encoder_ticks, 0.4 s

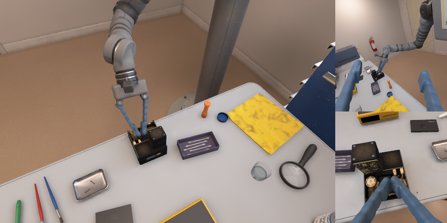R joints -7 39 13 104 -154 75 -37, 522 -477 49, 63 10 -77, 22 -97 5, 1. L joints 33 46 -24 102 -71 93 -121, 446 133 357, -22 -97 -7, -87 23 -43, 124. Camera 863 -466 585, -60 13 -79, 18 98 3
1970,2487,2199,3235,301,2903,1627,1,2420,2569,1778,3207,1237,3112,676,124

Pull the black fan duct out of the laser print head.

1973,2500,2198,3250,296,2923,1641,0,2420,2569,1778,3207,1237,3112,676,124
